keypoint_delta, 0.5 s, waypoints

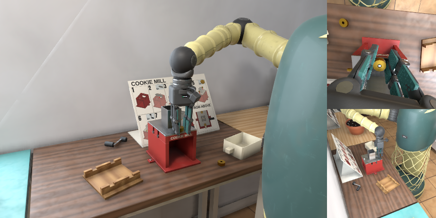R 60 314 780, 0 100 0, -97 0 -25, 26. Base. Camera 469, 0 30 95, 100 1 0

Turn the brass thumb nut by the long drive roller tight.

R499499500486501492511500506
